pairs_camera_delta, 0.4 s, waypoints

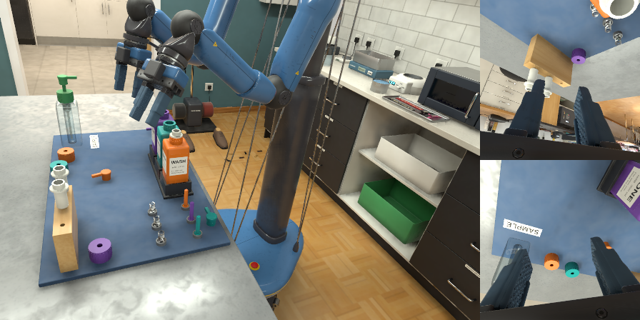R -325 -204 959, -26 92 29, 81 37 -46, 68. L -208 -93 717, -40 91 -11, 87 34 -37, 36. Base. Camera 532, 12 -86 -50

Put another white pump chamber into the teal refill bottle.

R: position x=+0 y=+0 z=+0 | L: position x=-124 y=+69 z=-84 rotation rx=+10.4 ry=-6.3 rz=-9.0 grip=+9 | base forward=+0 left=+0 turn_left=+0.0
